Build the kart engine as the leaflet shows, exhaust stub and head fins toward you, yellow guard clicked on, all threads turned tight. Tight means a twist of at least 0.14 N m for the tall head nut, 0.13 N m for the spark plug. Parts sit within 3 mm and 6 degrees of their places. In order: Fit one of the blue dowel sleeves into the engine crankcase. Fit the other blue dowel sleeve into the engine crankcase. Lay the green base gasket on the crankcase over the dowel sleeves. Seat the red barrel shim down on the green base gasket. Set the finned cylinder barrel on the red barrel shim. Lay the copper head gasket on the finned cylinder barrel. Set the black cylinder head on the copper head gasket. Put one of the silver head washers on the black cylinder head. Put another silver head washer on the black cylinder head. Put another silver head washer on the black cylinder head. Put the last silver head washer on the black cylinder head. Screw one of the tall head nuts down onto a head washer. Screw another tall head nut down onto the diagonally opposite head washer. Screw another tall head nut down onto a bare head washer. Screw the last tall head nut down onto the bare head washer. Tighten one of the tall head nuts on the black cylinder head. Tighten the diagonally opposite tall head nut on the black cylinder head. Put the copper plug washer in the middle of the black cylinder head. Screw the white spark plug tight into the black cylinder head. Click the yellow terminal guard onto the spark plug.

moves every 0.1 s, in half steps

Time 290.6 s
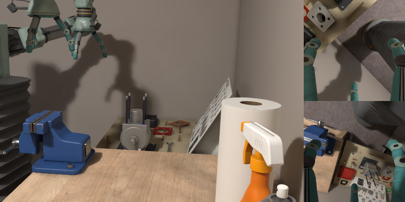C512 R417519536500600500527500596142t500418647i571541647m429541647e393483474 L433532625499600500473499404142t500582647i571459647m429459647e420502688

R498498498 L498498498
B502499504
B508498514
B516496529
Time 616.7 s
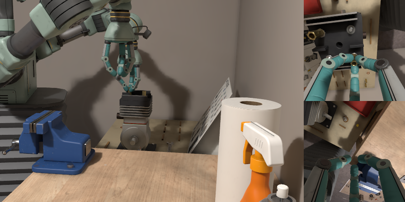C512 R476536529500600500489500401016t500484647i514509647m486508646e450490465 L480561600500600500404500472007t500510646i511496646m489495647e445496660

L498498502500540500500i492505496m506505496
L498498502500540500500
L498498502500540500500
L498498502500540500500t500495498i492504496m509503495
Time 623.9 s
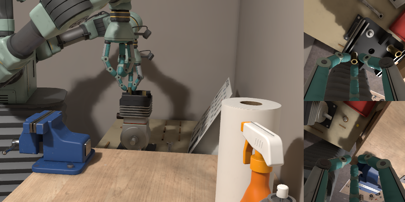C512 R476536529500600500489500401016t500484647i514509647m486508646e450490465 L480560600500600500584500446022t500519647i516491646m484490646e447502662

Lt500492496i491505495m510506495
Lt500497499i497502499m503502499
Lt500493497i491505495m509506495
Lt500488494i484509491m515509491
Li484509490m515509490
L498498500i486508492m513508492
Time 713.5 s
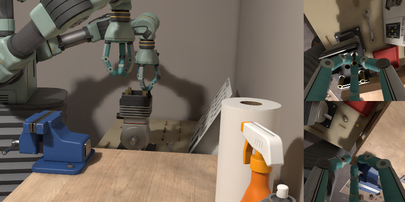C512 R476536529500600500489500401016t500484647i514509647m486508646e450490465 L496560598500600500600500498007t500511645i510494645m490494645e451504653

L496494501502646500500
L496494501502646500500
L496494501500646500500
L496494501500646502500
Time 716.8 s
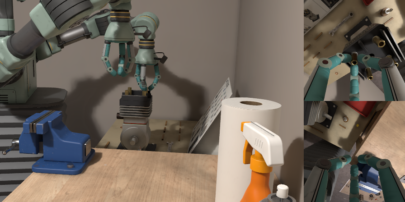C512 R476536529500600500489500401016t500484647i514509647m486508646e450490465 L496560598500600500484500401017t500516646i514492646m486492645e450500652

L496498501498354498500t500502501i502499501m498499501
L496498501500354500500
L496498501500354500500
L498498500500354498500
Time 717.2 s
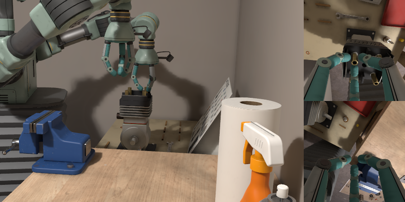C512 R476536529500600500489500401016t500484647i514509647m486508646e450490465 L496560598500600500558500419021t500518646i516491647m484491646e451501652

L498498500500354498500
L498498502500354498500
L497496503498354498500t500501500
L496496501498354498500e509526502
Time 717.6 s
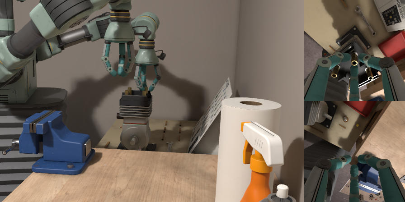C512 R476536529500600500489500401016t500484647i514509647m486508646e450490465 L496560598500600500599500483021t500519647i516491647m484491646e451503653

L496498501498356498500
L496498501500356498500
L498498500500354498500
L498498500500354500500
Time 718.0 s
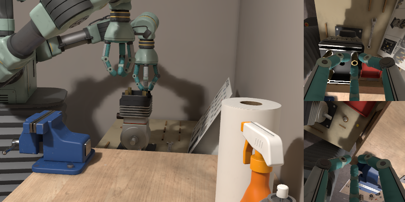C512 R476536529500600500489500401016t500484647i514509647m486508646e450490465 L496560598501600500582499557022t500519647i516491647m484491646e452507653

L498498500498354498500
L498498500498354498500
L497498503498354498500
L497498503500354498500
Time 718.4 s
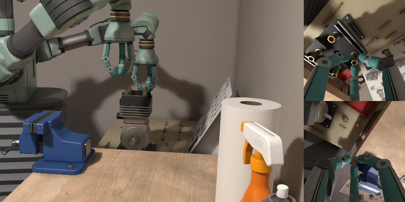C512 R476536529500600500489500401016t500484647i514509647m486508646e450490465 L496560598501600500518500598022t500519647i516491647m484491646e453510654

L497496503498362500500
L496498501500398500500
L498496500500440500500
hold
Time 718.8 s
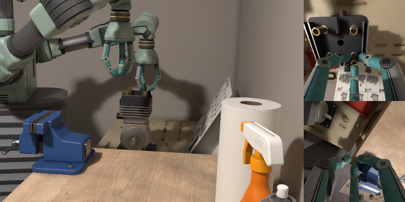C512 R476536529500600500489500401016t500484647i514509647m486508646e450490465 L496560598500600500458500591022t500519647i516491647m484491646e454513653

hold
hold
hold
L496498501498504500500t500495500i496502500m504502500
L496498501498510500500
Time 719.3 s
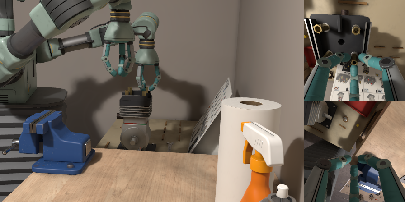C512 R476536529500600500489500401016t500484647i514509647m486508646e450490465 L496560598500600501455499589020t500518647i515491647m485491646e454513653

L496498501498522500500t500495500i495503500m504502500
L498498502500540500500t500499500i499501500m501500500
L498496502500572500500t500493497i491505495m509505495
L498496502500604500500t500487493i483510489m517510489
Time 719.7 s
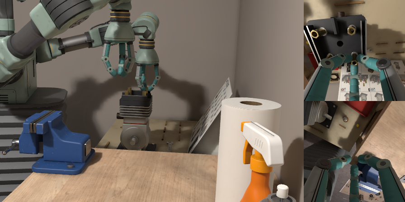C512 R476536529500600500489500401016t500484647i514509647m486508646e450490465 L496560598500600500472500596011t500514646i511493646m488493646e454512653

L496496501500628500500i484509490m515509491
L496496501500640500500t500487492i483510488m517510489
L496496501500644500500t500486492i481511487m518510488
L496496501500646500500t500483490i478512484m521512485
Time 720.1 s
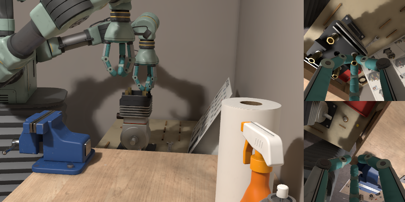C512 R476536529500600500489500401016t500484647i514509647m486508646e450490465 L496560598500600500541500591008t500512645i510494645m490494645e453508653

L496494501500646500500t500480488i475515480m525514481e497486497
L496494501500646500500t500479487i473515479m526515480
L496494501502646500500
L496494501502646500500i474515479
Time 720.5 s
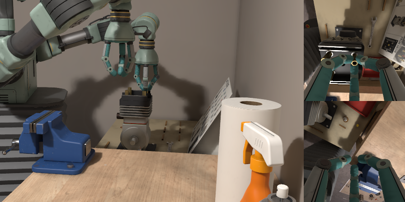C512 R476536529500600500489500401016t500484647i514509647m486508646e450490464 L496560598500600500593500536007t500512645i510495645m490494645e452506653

L496494501500646500500
L496494501500646500500
L496494501500646500500
L496494501500646500500m524514481
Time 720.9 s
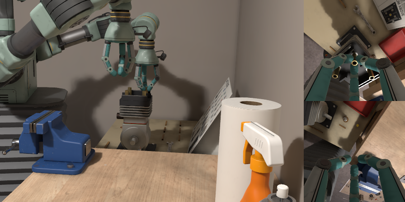C512 R476536529500600500489500401016t500484647i514509647m486508646e450490464 L496560598500600500592500460007t500512645i510495645m491494645e451503653

L496494501500646500500
L498494500500646500500i474513480
L496494501500646500500
L496494501502646500500
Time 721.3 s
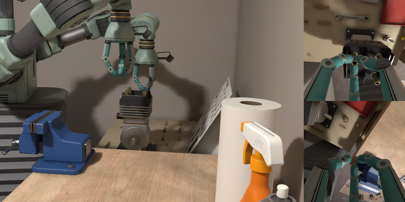C512 R476536529500600500489500401016t500484647i514509647m486508646e450490464 L496560598500600500537500407007t500512645i510495645m491494645e450501653

L496494501502646500500
L496494501502646500500
L496494501500646502500
L496494501500646502500
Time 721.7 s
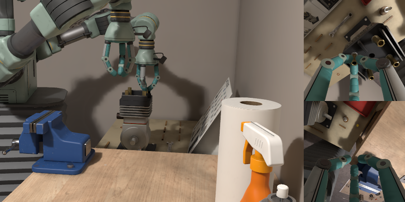C512 R476536529500600500489500401016t500484647i514509647m486508646e450490464 L496560598500600500461500408007t500511645i510495645m491494645e450499652

L496494501500644502500
L496494501500646500500
L496494501500646500500
L496494501500638500500t500480488i474514480m523516482
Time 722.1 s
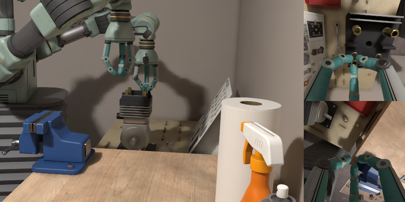C512 R476536529500600500489500401016t500484647i514509647m486508646e450490464 L496560598500600500408500462007t500511645i510495645m491494645e449497651

L496494501500602500500
L496494501500560500500
Lt500483490i477512483m521514484
Lt500487493i482509488m516511489
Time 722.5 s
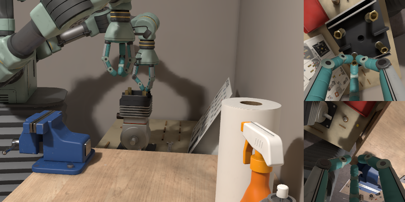C512 R476536529500600500489500401016t500484647i514509647m486508646e450490464 L496560598500600500400500505007t500512645i510494645m490494645e449497651

hold
hold
L497494503500496500500t500493497i490505495m509506495
L497494503500492500500t500499500i499500500m501500500
L497494503500478500500t500501500i501499500m499499500
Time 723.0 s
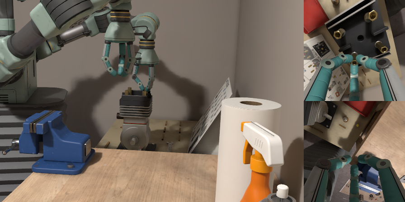C512 R476536529500600500489500401016t500484647i514509647m486508646e450490464 L496560598500600500400500505009t500513646i511494646m489493646e449497651

L496496501500460500500t500502499i502499499m498499499
L496498501500426498500t500503499i502499499m498499499e506514499
L496500501500396498500
L497500503500372498500
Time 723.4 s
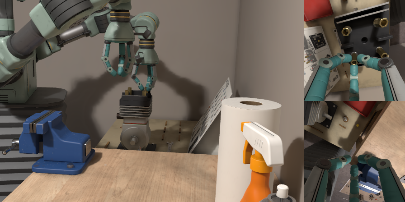C512 R476536529500600500489500401016t500484647i514509647m486508646e450490465 L496560598500600500404500474015t500516645i513493646m487492645e449497651

L498498502500360500500m499500500
L498496502498356500500
L498498500498354500500
L496498501500354498500t500501500i501499500m499500500
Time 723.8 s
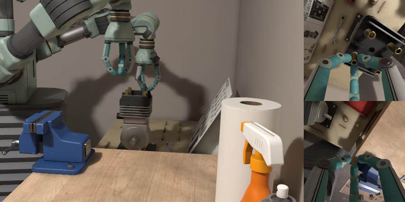C512 R476536529500600500489500401016t500484647i514509647m486508646e450490465 L496560598500600500448500415016t500516645i514492646m486492645e450499652

L497498503500354498500t500502501i502499501m498499501
L497498503500354498500t500502501
L496498501498354498500t500502501i502499501m498499501
L498498500498354498500
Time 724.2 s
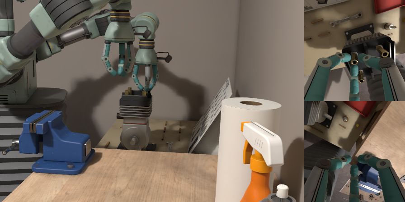C512 R476536529500600500489500401016t500484647i514509647m486508646e450490465 L496560598500600500523500403020t500518646i515491646m484491646e450500652

L498496500500354500500e508520500
L496498501500354500500
L496498501500354500500
L496498501500354498500
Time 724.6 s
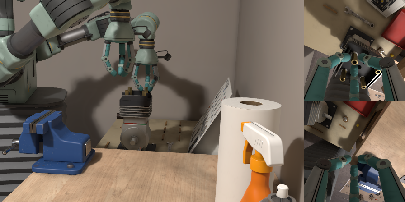C512 R476536529500600500489500401016t500484647i514509647m486508646e450490465 L496560598500600500585500447021t500519646i516491647m484491646e451503653

L498498500498354498500
L498498502498354498500
L498498502498356498500
L497496503500356500500
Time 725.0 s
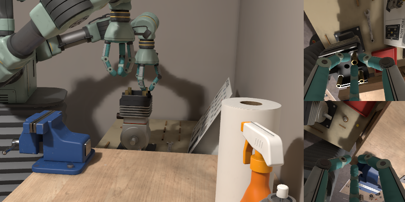C512 R476536529500600500489500401016t500484647i514509647m486508646e450490464 L496560598500600500598500522021t500519646i516491647m484491646e452505653

L496498501500354500500
L496498501500354500500
L498498500500354498500
L498496500498354498500
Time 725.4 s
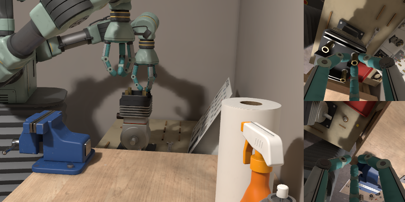C512 R476536529500600500489500401016t500484647i514509647m486508646e450490464 L496560598500600500554500584021t500519646i516491647m484491646e453508653

L498498500498354498500
L496498501498354500500e510532498
L497498503500362500500
L496498501500398500500
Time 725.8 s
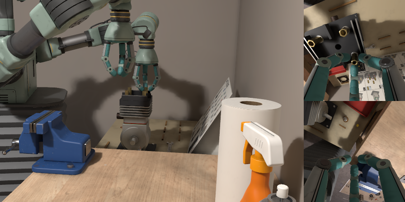C512 R476536529500600500489500401016t500484647i514509647m486508646e450490464 L496560598500600500480500598021t500519646i516491647m484491646e454512654

L498498500500440500500
hold
hold
hold
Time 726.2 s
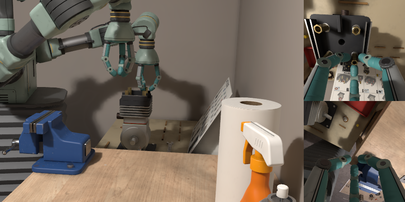C512 R476536529500600500489500401016t500484647i514509647m486508646e450490464 L496560598500600500455500589021t500519646i516491647m484491646e454513653

hold
L497498503500504498500t500496500i496502500m504502500
L497498503500510498500
L497496503500522500500t500496500i495503500m504502500
L496496501500540500500t500496500i496502500m504502500
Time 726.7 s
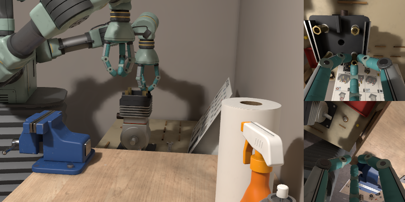C512 R476536529500600500489500401016t500484647i514509647m486508646e450490464 L496560598500600500459500591014t500515646i513493647m487492646e454513654

L498496500500572500500t500494497i491505495m509505495
L498498500500604500500t500486492i481511487m519511487
L497498503500628500500t500482489i477514482m523513483
L497496503500640500500i478513484
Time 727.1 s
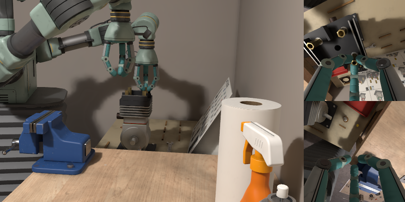C512 R476536529500600500489500401016t500484647i514509647m486508646e450490464 L496560598500600500504500600008t500512645i510495645m490494645e453510654

L497494503502644500500t500481489i476514482m524514482
L496494501502646500500t500480488i474515480m526515480
L496494501502646500500
L496494501500646500500
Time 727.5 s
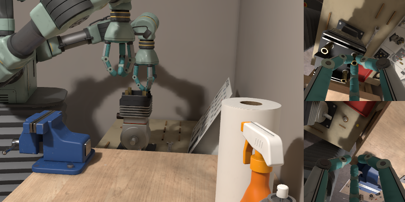C512 R476536529500600500489500401016t500484647i514509647m486508646e450490464 L496560598500600500572500569007t500512645i510495645m490494645e452507654

L496494501500646500500i475514480m525514481
L496494501500646500500
L496494501502646500500
L496494501502646500500
